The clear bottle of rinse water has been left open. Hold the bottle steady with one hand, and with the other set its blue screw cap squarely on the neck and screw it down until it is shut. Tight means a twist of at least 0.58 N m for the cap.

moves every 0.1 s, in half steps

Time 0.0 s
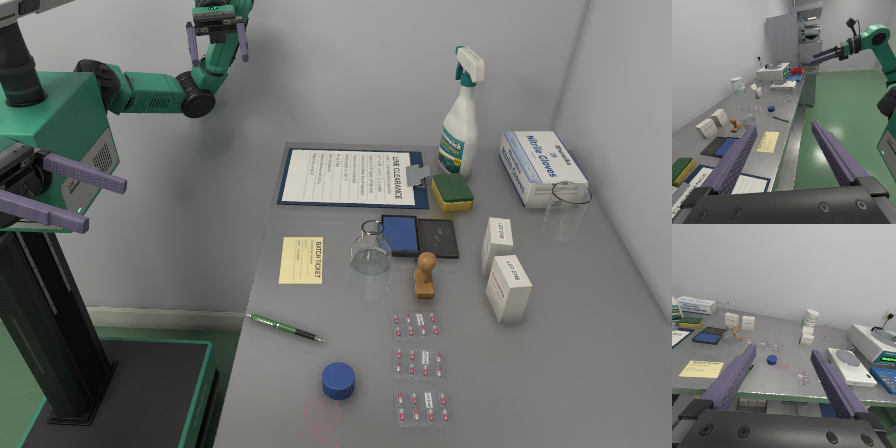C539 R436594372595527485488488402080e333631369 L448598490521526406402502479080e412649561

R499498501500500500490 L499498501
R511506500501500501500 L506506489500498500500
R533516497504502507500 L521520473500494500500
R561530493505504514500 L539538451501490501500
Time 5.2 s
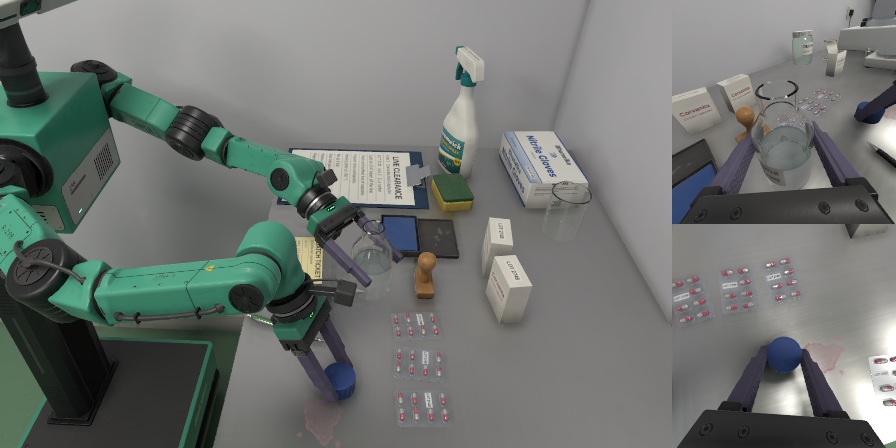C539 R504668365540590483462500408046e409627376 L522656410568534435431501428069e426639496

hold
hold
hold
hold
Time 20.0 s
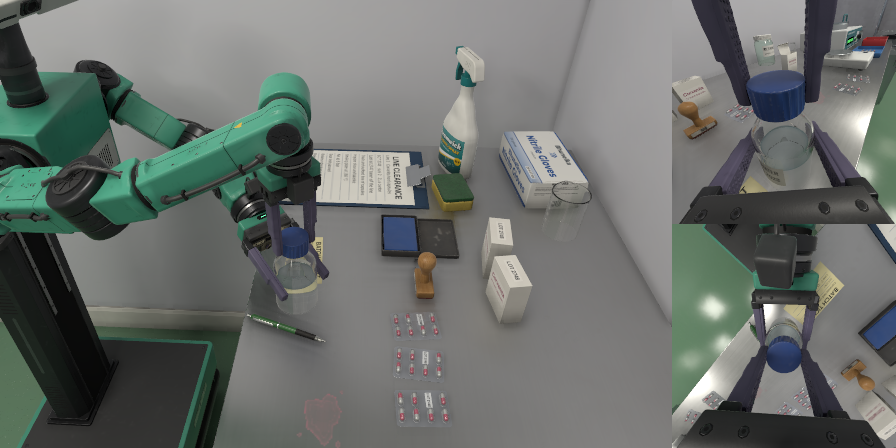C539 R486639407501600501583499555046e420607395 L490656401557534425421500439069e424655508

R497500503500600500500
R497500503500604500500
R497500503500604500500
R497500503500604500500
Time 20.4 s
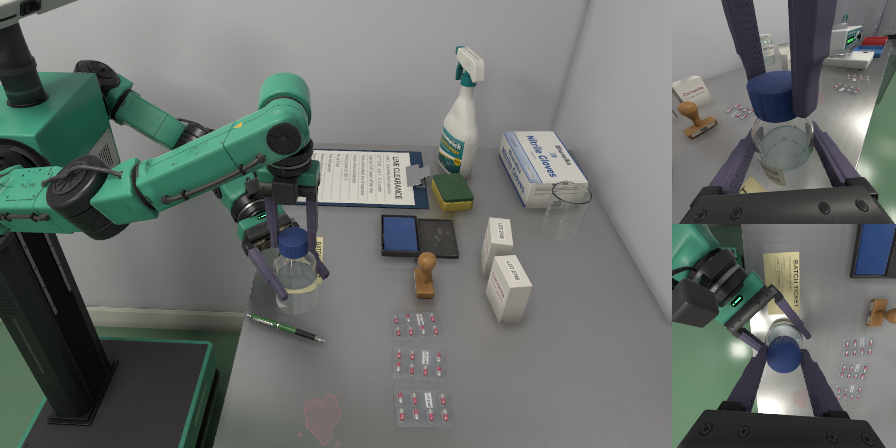C539 R486639407500600500597500477046e420607396 L490656401557534426421500439069e424655508

R497500503500604500500
R497500503501606499500
R497500503501606499500
R497500503501604499500
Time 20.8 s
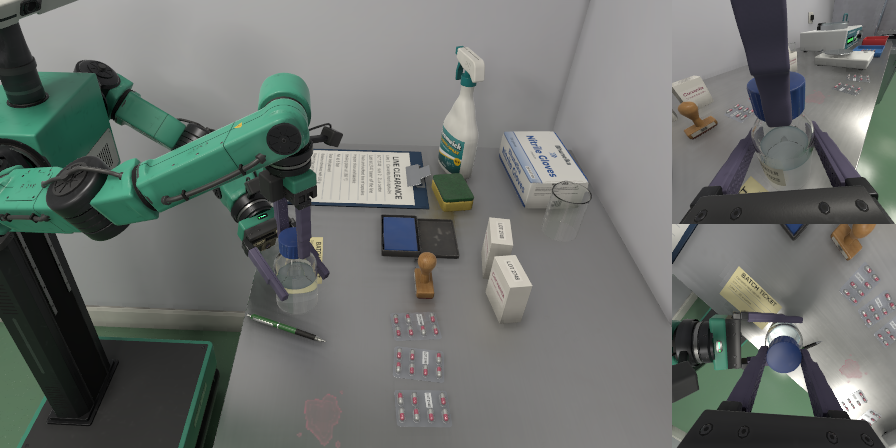C539 R485639407500600500553500415046e420608395 L490656401557534426421500439069e424655508

R499500501501604499500
R499500501501606499500
R499502501501606499500
R500500503501606499500
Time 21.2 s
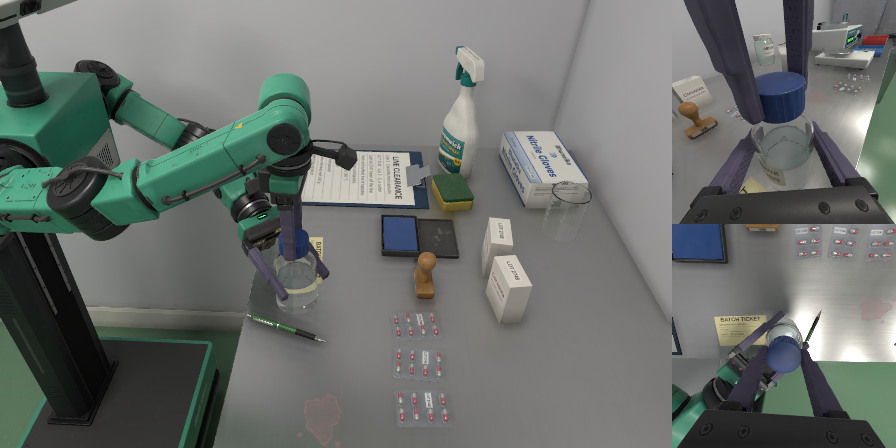C539 R485639407500600500479500402046e420608395 L490656401557535426421501439069e424655508

R499500501501604499500
R499500501501604499500
R499502501501606499500
R499502501500606497500
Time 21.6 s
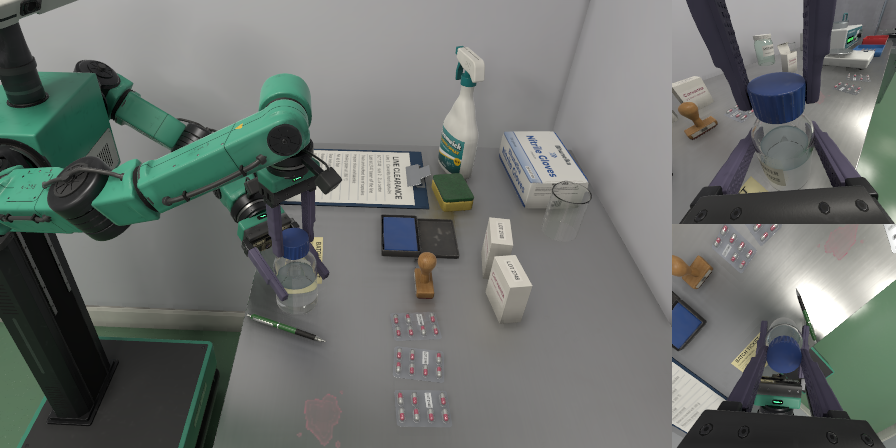C539 R485639407500600500416500445046e420608395 L490656401557534426421501439069e424655508

R499502501499604499500
R500502500501604499500
R500502500501604499500
R499502501499596499500
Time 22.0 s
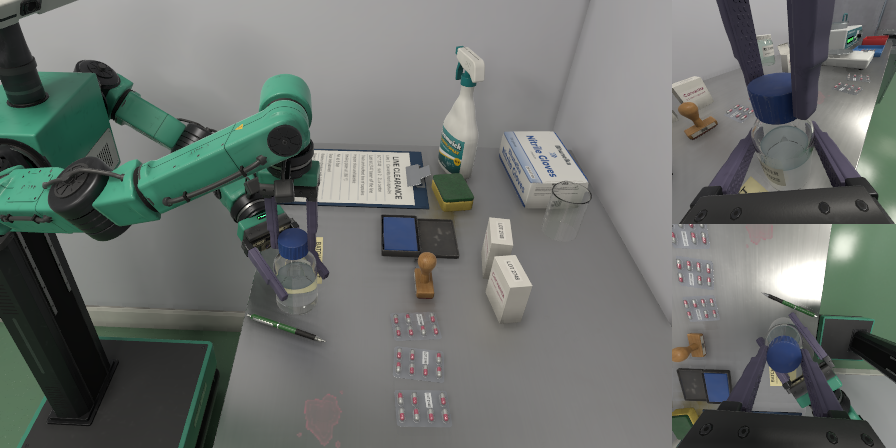C539 R485640407500600501402500519046e420608396 L490656401557534426421501439069e424655508

R499502501499586499500
R499502501499574499500
R497502500500562497500
R497502500500550497500
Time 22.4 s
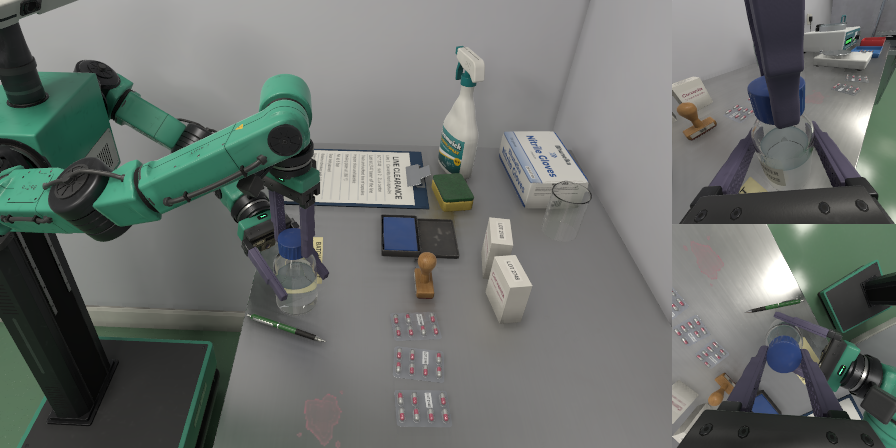C539 R485640407500600500426500567046e420608395 L490656401556534425420501440069e424655508

R500502500500542500500
R500502500500534500500
R499500501499526499500
R499500501499518499500
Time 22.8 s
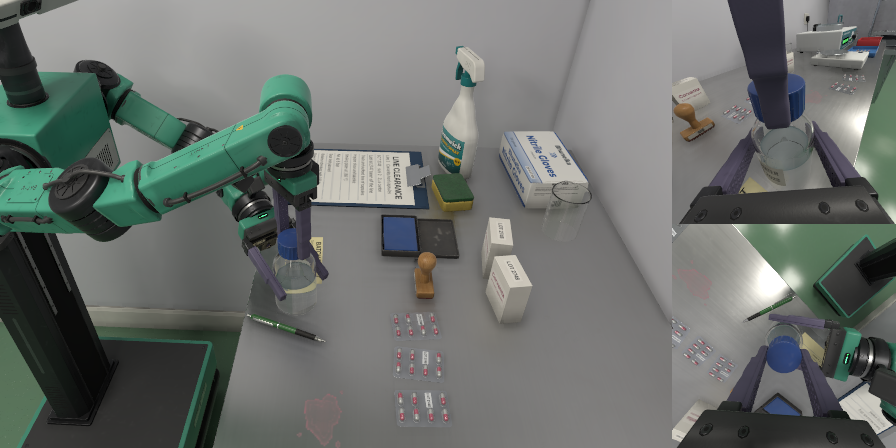C539 R485640407500600501441499581046e420608395 L490656401555534424419500442069e424655508

hold
hold
R500500500500508497520
hold
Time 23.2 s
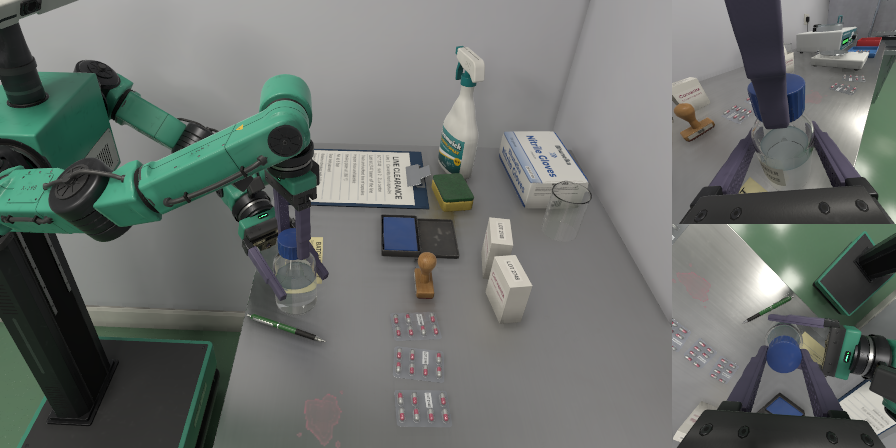C539 R486640407500600501443500582055e420608395 L490656401555534424419500441069e424655508

R497500500499506499500
hold
R496494504
R496476504
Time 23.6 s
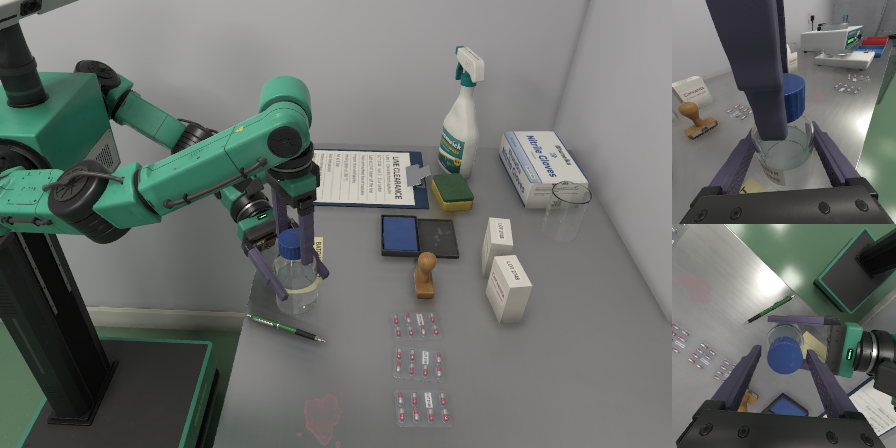C539 R486640407501600500445500583066e420609395 L490656401558534426421501439069e424655508

R494458503500498494500
R494448503498492483500
R491446502494488473500 L497494503
R489446502493486469500e471490453 L503482503500498500500
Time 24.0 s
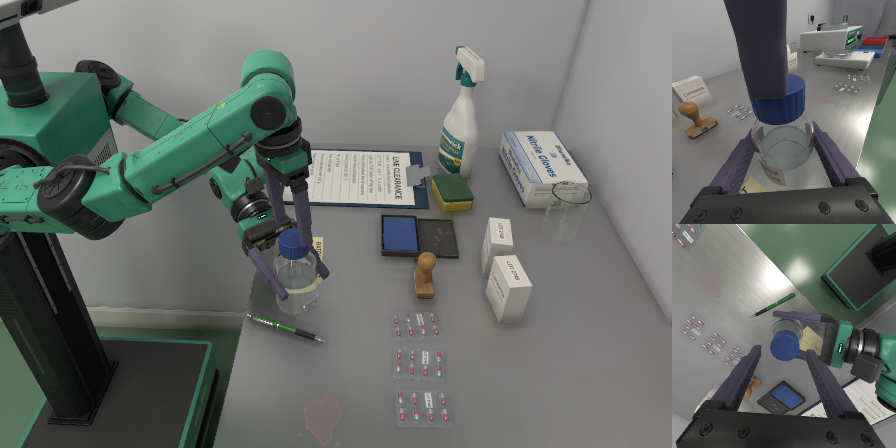C539 R485630407512599498441508581066e417606392 L490656401557534426421501439069e424655508

R487450504493486469500 L514472509500494500500
R481456506491486470500 L540470517500492500500
R479460506491486470500 L564478525500492500500
R476466506491486470500 L577484530499492499500
